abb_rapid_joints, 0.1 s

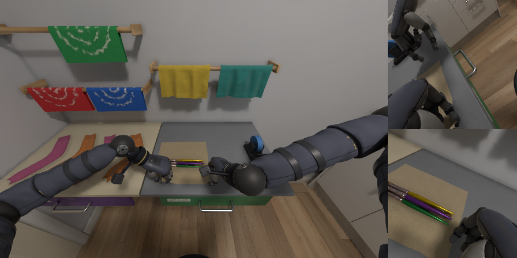R joints 106 37 -123 140 -145 66 -54, 411 -61 851, 3 29 -96, 100 -1 3, 20, tips 15 22 124, 15 71 126, 7 43 74, -10 41 66, -22 39 59. L joints 50 52 -58 117 91 -68 -37, 413 123 815, 0 -2 -100, 0 100 -2, 4, tips 15 -33 124, 16 -59 125, 7 -44 73, -10 -41 65, -21 -40 58. Torso joints 593. Base. Head 0 39. Camera 136 0 1316, 78 0 -63, 0 -100 0
T_ROB_R: MoveAbsJ [106.2,37.2,-122.6,140.1,-145.2,66.3,-53.6], vmax, fine, tool0;
T_ROB_R: g_MoveTo 19.6;
T_ROB_R: Set_thumb [15.2,22.5,124.1];
T_ROB_R: Set_index [15.4,71.2,125.5];
T_ROB_R: Set_middle [6.7,43.0,74.1];
T_ROB_R: Set_ring [-9.9,40.6,65.7];
T_ROB_R: Set_little [-21.7,39.3,59.3];
T_ROB_L: MoveAbsJ [50.4,52.4,-57.9,117.0,90.8,-67.8,-36.7], vmax, fine, tool0;
T_ROB_L: g_MoveTo 3.6;
T_ROB_L: Set_thumb [15.3,-32.7,123.8];
T_ROB_L: Set_index [16.2,-58.9,125.1];
T_ROB_L: Set_middle [6.6,-43.5,72.7];
T_ROB_L: Set_ring [-9.7,-40.8,64.9];
T_ROB_L: Set_little [-21.3,-39.7,58.2];
Set_torso [593.4];
Set_base [0.0,0.0,0.0];
Set_head [0.0,39.0];

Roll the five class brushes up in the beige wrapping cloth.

T_ROB_R: g_MoveTo 19.8;
T_ROB_R: Set_thumb [15.5,22.1,124.1];
T_ROB_R: Set_index [15.3,70.9,125.5];
T_ROB_R: Set_middle [6.7,43.1,74.2];
T_ROB_R: Set_ring [-10.0,40.7,65.3];
T_ROB_R: Set_little [-21.2,39.4,58.5];
T_ROB_L: MoveAbsJ [50.7,52.3,-57.7,116.6,91.2,-68.0,-36.9], vmax, fine, tool0;
T_ROB_L: g_MoveTo 3.8;
T_ROB_L: Set_thumb [15.1,-32.9,123.4];
T_ROB_L: Set_index [16.2,-59.0,125.1];
T_ROB_L: Set_middle [6.6,-43.6,72.2];
T_ROB_L: Set_ring [-9.7,-40.8,65.0];
T_ROB_L: Set_little [-21.1,-39.7,58.2];
Set_base [-0.1,0.0,0.0];
